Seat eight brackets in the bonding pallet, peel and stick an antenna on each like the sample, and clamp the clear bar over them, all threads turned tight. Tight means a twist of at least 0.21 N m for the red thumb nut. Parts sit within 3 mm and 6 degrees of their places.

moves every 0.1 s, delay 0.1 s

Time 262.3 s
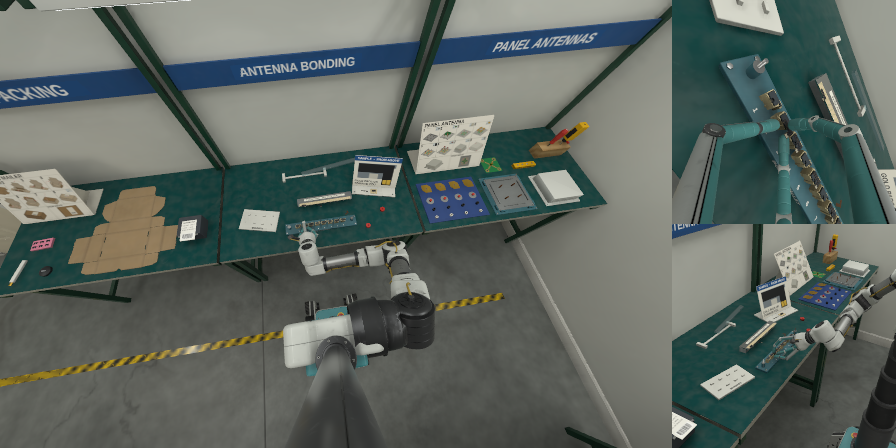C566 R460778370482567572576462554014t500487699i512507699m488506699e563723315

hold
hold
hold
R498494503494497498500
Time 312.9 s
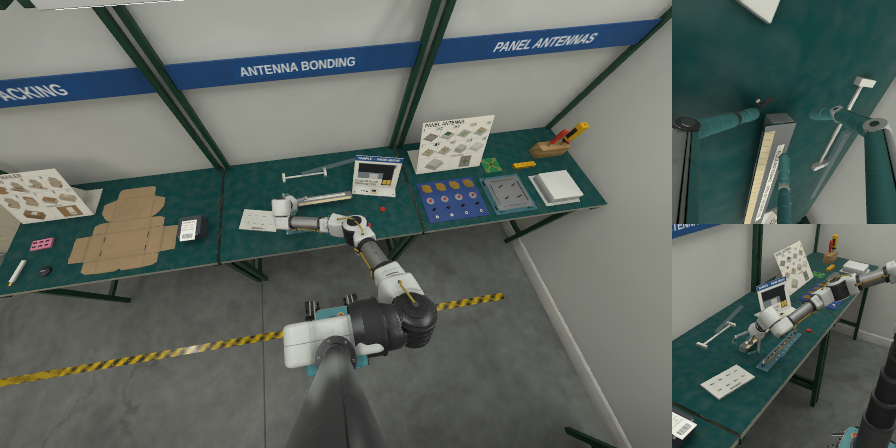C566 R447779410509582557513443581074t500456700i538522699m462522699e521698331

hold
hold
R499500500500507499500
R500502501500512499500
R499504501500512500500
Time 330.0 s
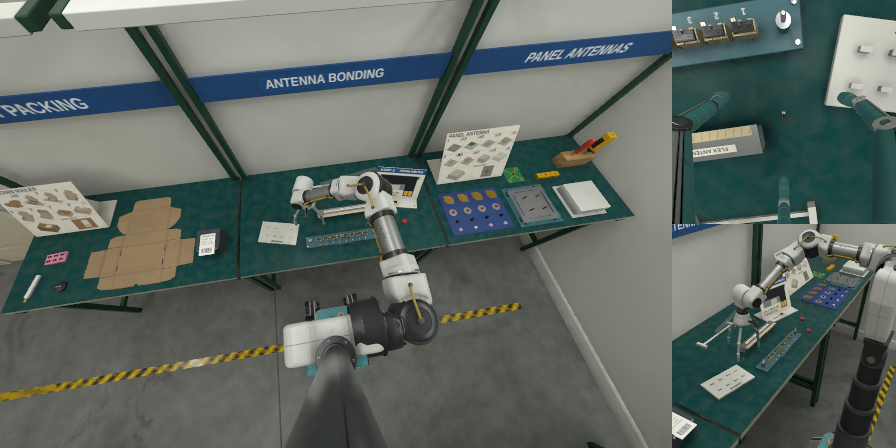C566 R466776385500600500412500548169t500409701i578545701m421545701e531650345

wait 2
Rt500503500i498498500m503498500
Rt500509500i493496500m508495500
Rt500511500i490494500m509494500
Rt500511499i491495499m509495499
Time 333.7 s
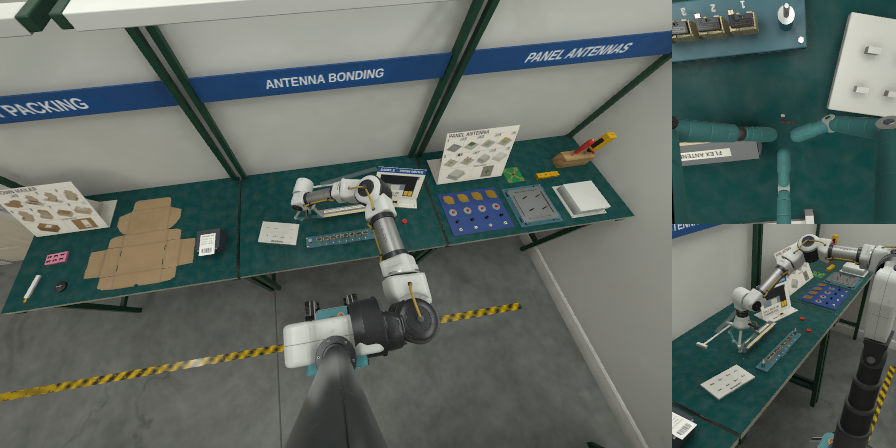C566 R466781385500600500410500544018t500484667i513508667m487508667e532655345

R500526499501493500500
R499525498501493500500
R499524498501493500500
R499517498
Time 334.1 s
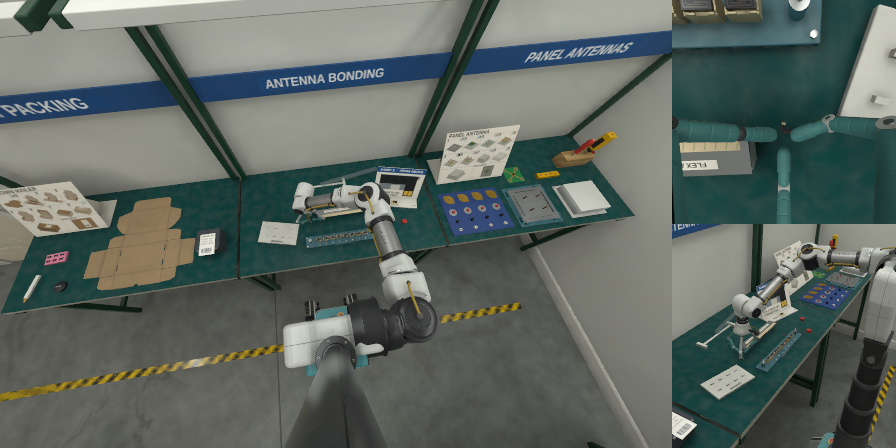C566 R466789385500600500407500538018t500484667i513508667m487508667e533665345

hold
R499503499
hold
hold
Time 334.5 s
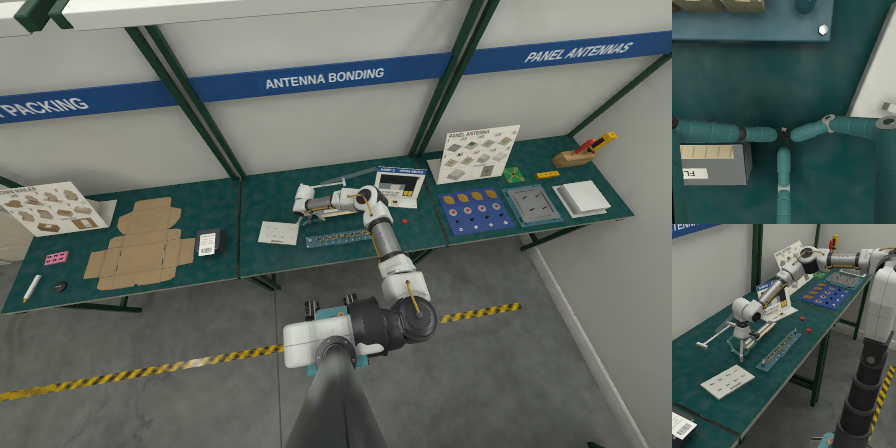C566 R466793385500600500406500535018t500484667i513508667m487508667e532668344

hold
R500501499
R500503499
R500504499
R500504499
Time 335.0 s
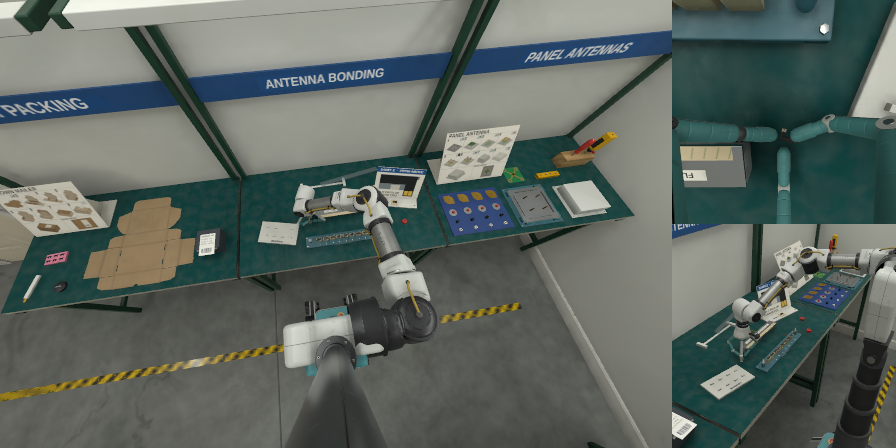C566 R466793385500600500406500535018t500484667i513508667m487508667e532669344

R499503499
R499502499
R499501499
hold
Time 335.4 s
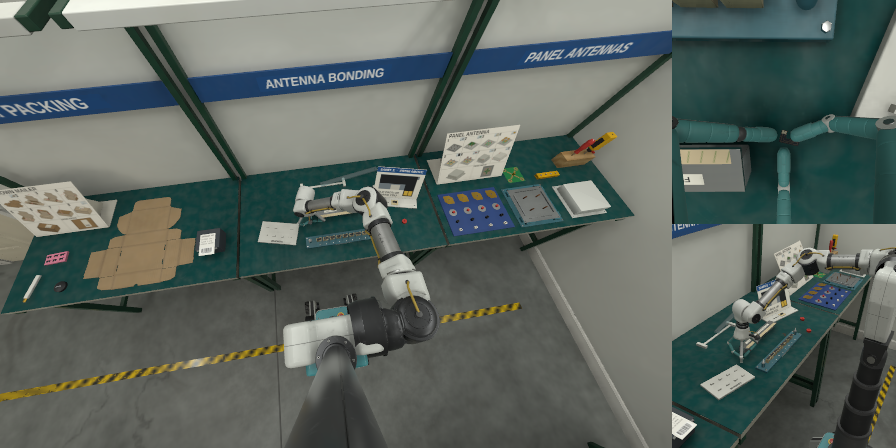C566 R466794385500600500406500535018t500484667i513508667m487508667e531670344

hold
Rt500504500i496498500m504498500
hold
Rt500504501i496497500m504498500
Rt500504501i497498500m503498500
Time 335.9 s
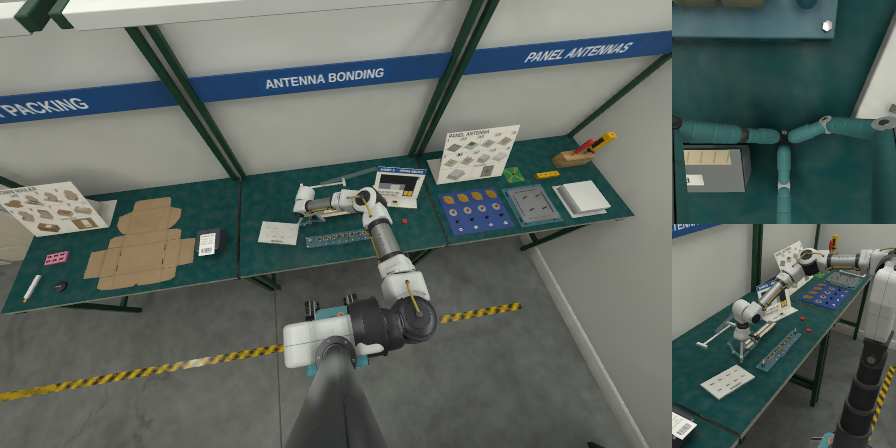C566 R466795385500600500406500535010t500488666i510506667m490506667e531670344

Rt500501500i498499499m502499499
Rt500501500i497498499m503498499
Rt500501500m503498499
hold
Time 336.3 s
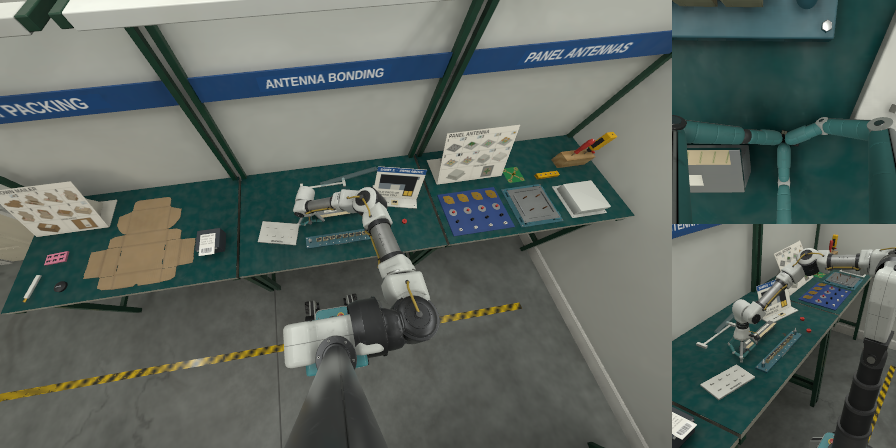C566 R466795385500600500406500535003t500491666i506504666m493504666e531670344

Rt500501500i499499500
Rt500500501i501501501m499501501
Rt500500502
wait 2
Rt500499502
hold
Rt500504501i496498501m504498501
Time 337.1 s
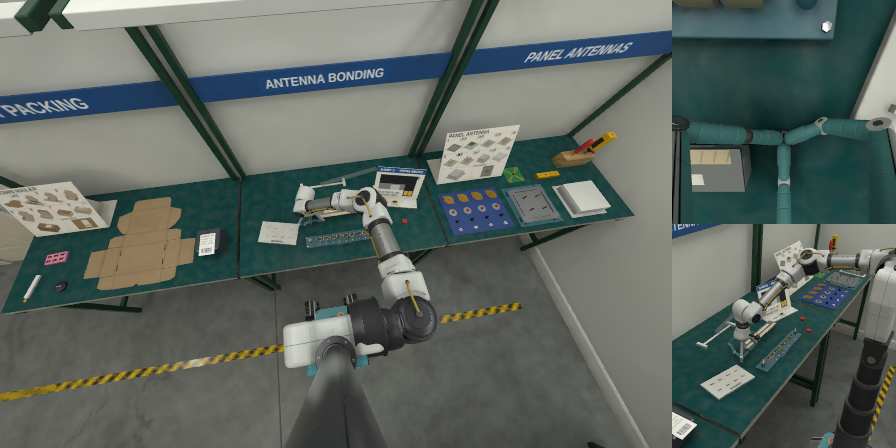C566 R466794385500600500406500535003t500492667i507504667m493504667e531670344

Rt500505500m504498500
Rt500505500i496498500m504498500
Rt500503498i497498497m504498497
hold
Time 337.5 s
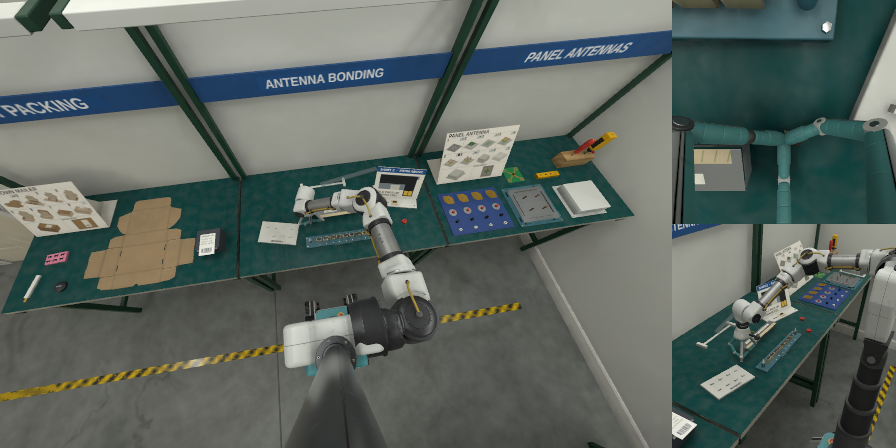C566 R466794385500600500406500535000t500495668i505503669m495503669e531670344

Rt500503498i496497497
Rm504498498
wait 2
R499499499
R499498499
R499497499
R499496499
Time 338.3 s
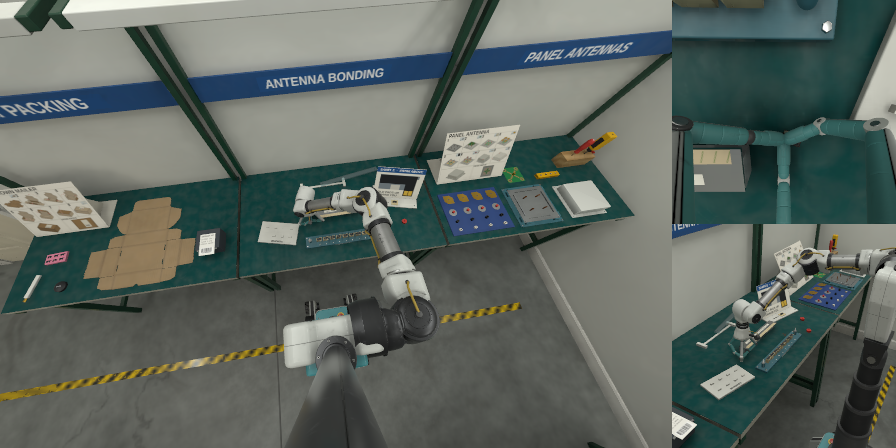C566 R466794385500600500406500535000t500494667i506503668m495503668e531670344

R499495499
R500495499
R500496499
hold
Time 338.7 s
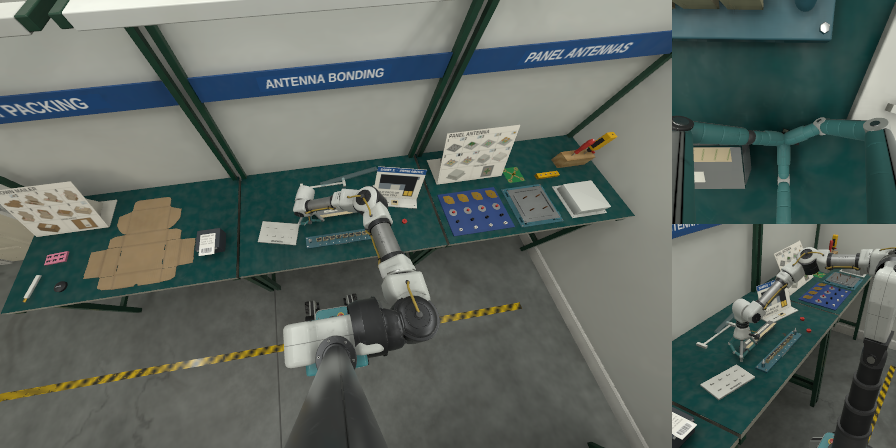C566 R466793385500600500406500535000t500495667i505503668m495503668e532669344

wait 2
Ri496498498
Rt500499499i500500499m500500499
R499498499t500491500i507504500m493504500
Rt500486500i512507500m488507500
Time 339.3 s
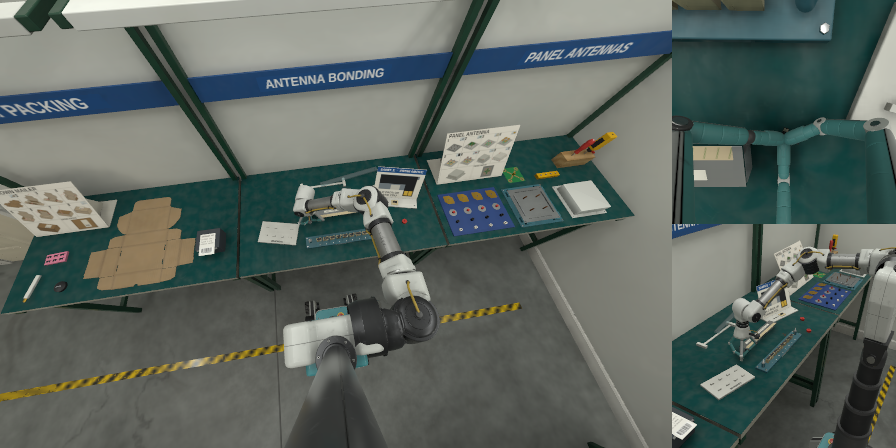C566 R466793385500600500406500535000t500493667i506503667m494503668e532669344

hold
Rt500494500m494504500
hold
R500499498
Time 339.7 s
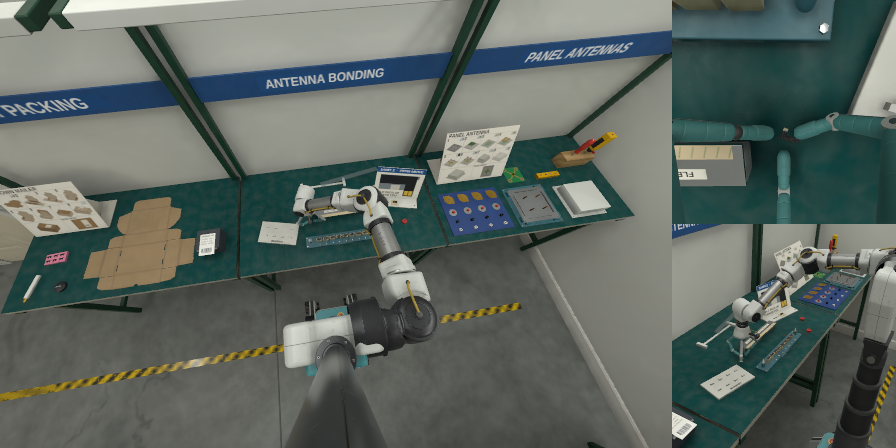C566 R466793385500600500406500535027t500480667i517510668m483510668e532669344

hold
hold
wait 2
R498499497498508500500
R497499496497517500500e493503499
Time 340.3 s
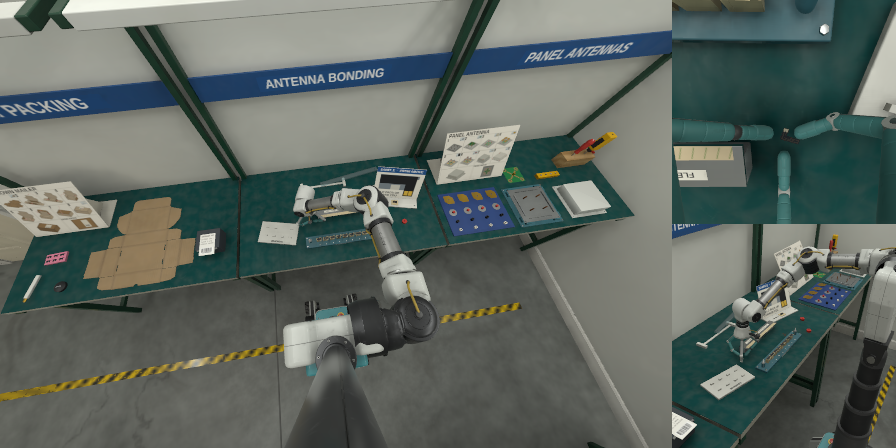C566 R466793385500600500406500535028t500480667i517510668m482510668e532669344

R495500494495524500500e490505498
R495500494496526499500
R496499494497520499500
hold
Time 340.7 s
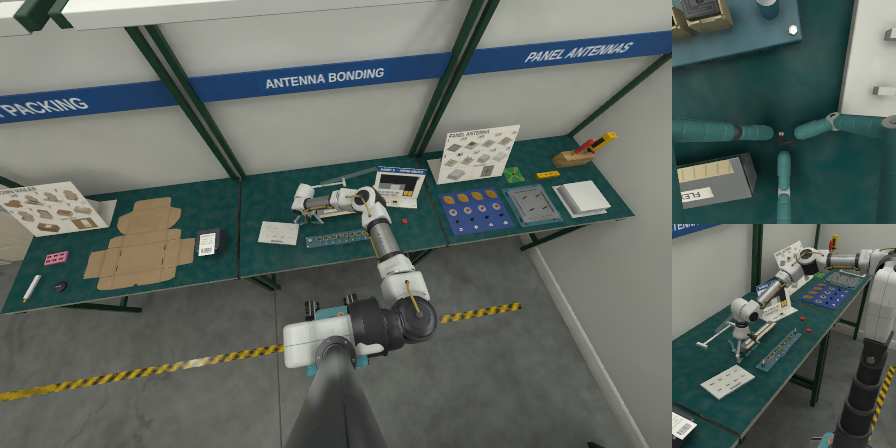C566 R465793383500600496417502556028t500480667i517510668m482510668e530669344

R499499498499505500500
hold
hold
hold
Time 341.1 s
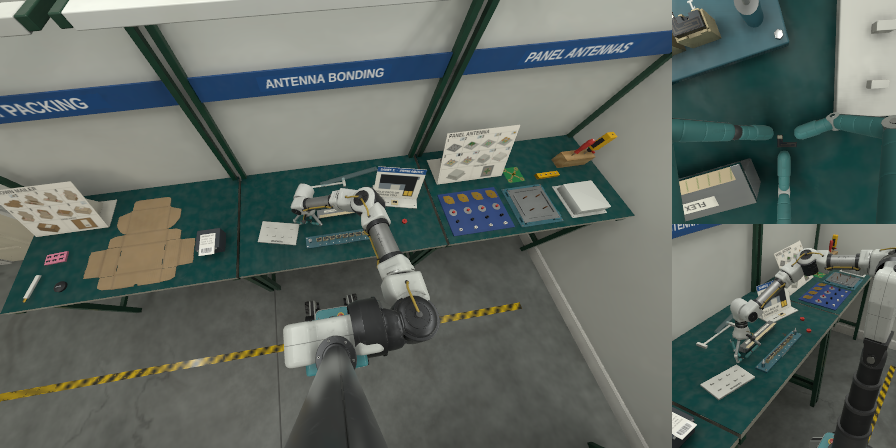C566 R465793382499600495421503561028t500480667i517510668m482510668e530670343

R500500498
R500502498
R500503498
R500504499501500500500
hold
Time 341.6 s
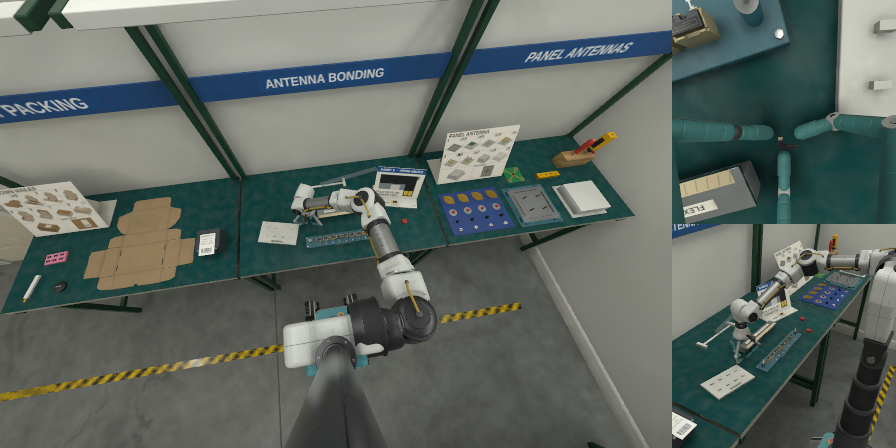C566 R465794382499600494421503561028t500480667i517510668m482510668e530670343

hold
hold
R499500498
R499500496
hold
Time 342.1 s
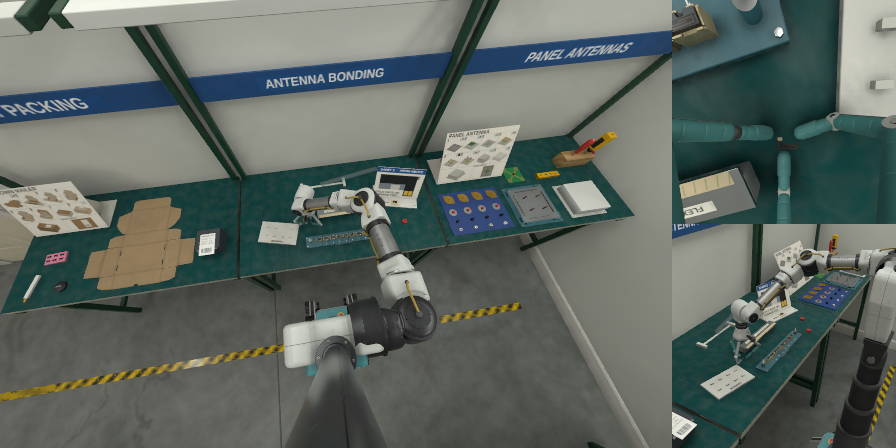C566 R465794383499600495421502562027t500480667i517510668m483510667e530670343

R499500495m499501501
Rt500499501
hold
Rm500500501
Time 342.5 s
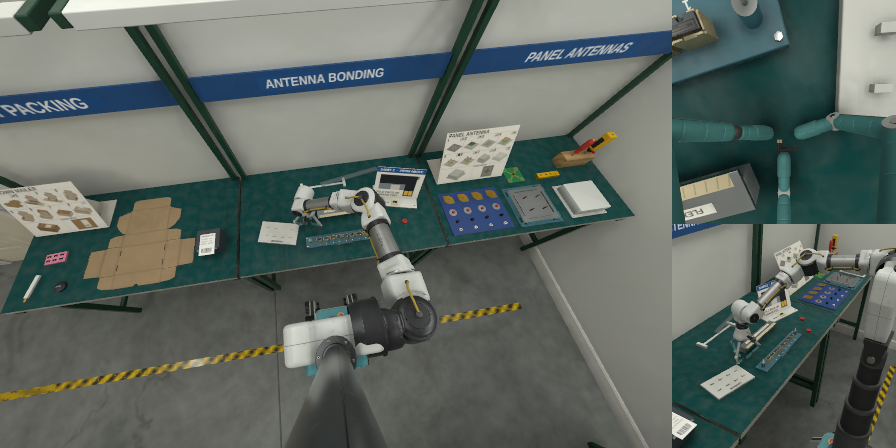C566 R465794382499600495421502561028t500480667i517510668m482511667e530670343

hold
hold
R500501496
R499501495
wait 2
Rm501499501
hold
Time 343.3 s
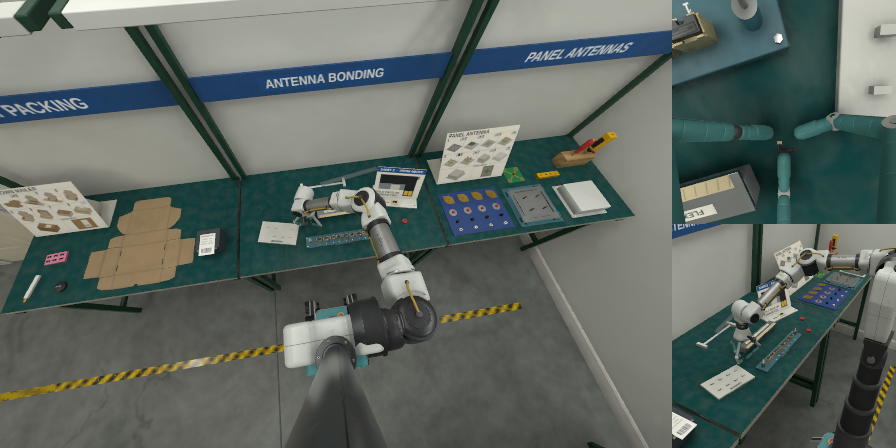C566 R464794381499600496421502562029t500480668i517510668m481511668e530670344

Rm502499501
hold
hold
R500501496m503498501
R500501495
hold
R499501495
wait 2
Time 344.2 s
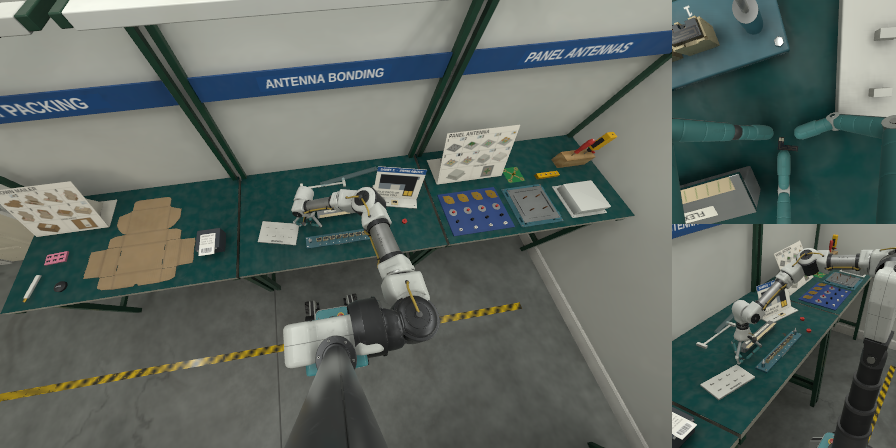C566 R464794381499600495421502561027t500480668i517510668m484509668e530670344

R499501496
Rm499501501
R499501496
hold
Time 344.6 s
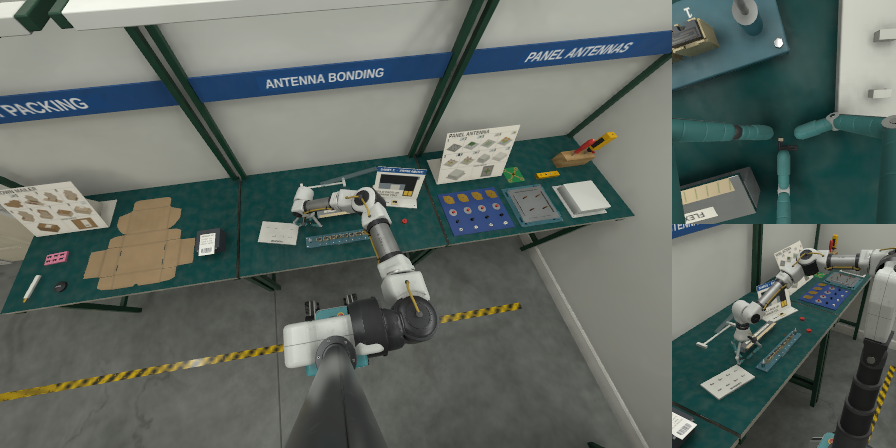C566 R464794380499600495421502561027t500480668i517510668m484509668e530670344

hold
R500501496
R499501495m499501501
hold
hold
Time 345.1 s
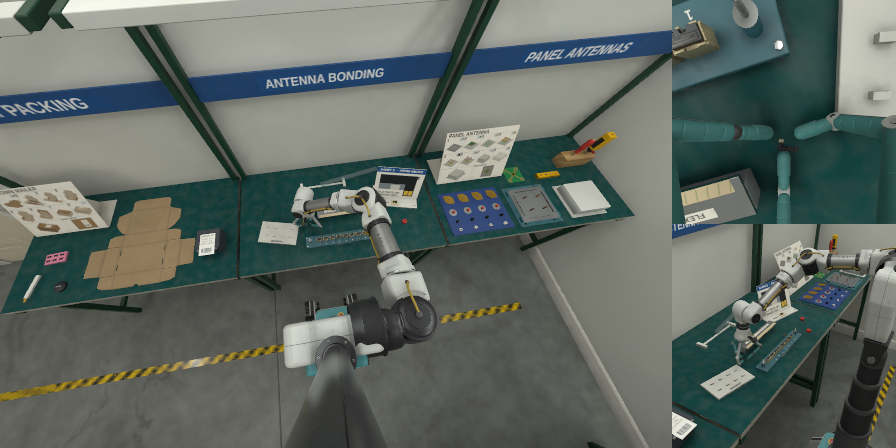C566 R464794380499600495421502561028t500480668i517510668m483510668e530670344

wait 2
R500500498
R500499498m500501500
hold
R499498498
hold
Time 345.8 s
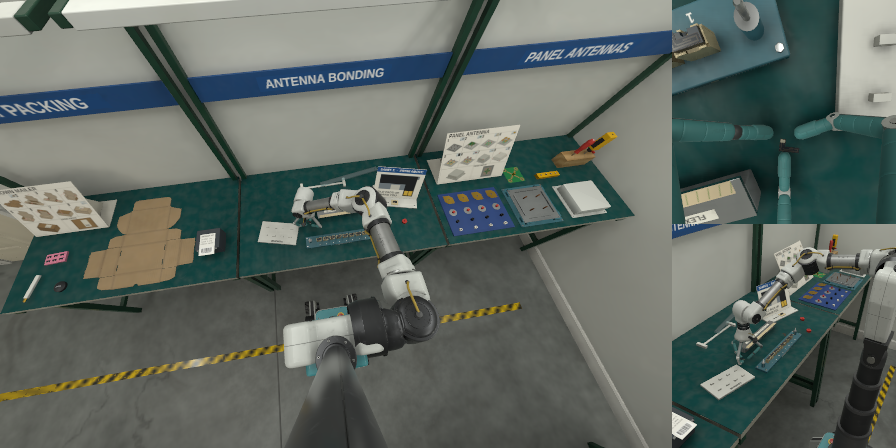C566 R465794379499600495421502561028t500479668i517510668m482511667e531669344

R499498499m500499501
Rm500499500
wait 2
R500498499
R499497499
hold
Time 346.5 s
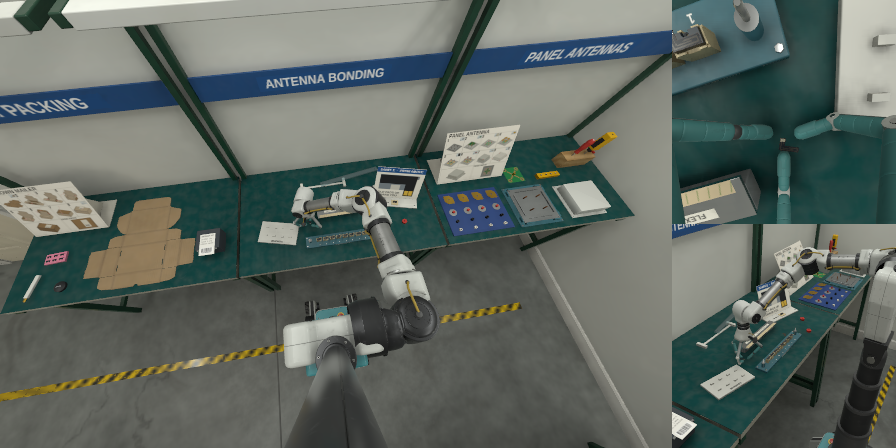C566 R464794379499600495421502561028t500479668i517510668m482510668e531669344

R499497499
hold
hold
R500498499
hold
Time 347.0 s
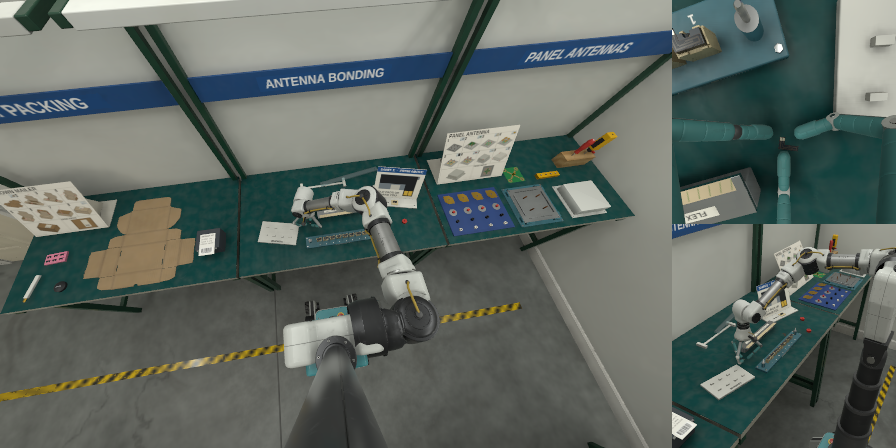C566 R464793380499600495421502561028t500479668i517510668m482510668e531669344

hold
R498499499499504500500t500502499i498499499m502499499
R496499500499508500500t500505497i495497497m505497497
R494499501499511500500t500502499i498499499m501499499
R494498501499511500500t500504498i496498498m504498498
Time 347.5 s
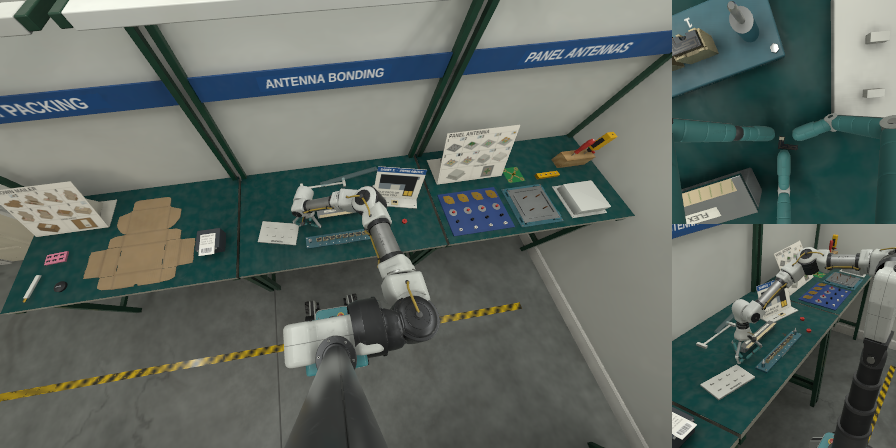C566 R464793380499600494424503565021t500483666i514508666m485508666e531669344

R495498501499508500500t500499502i502501502m499501502
hold
hold
hold
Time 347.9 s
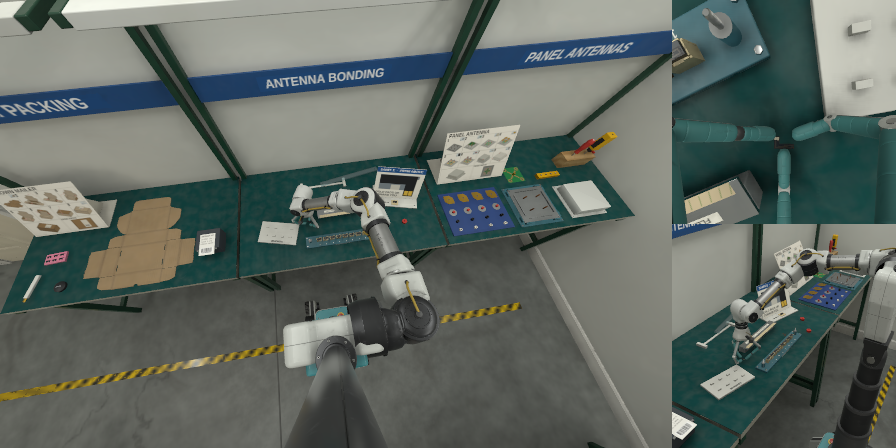C566 R463793380498600493430504571023t500482668i515509667m485509667e529670343

hold
R500499499
R500500499
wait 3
R499500499
R499501499
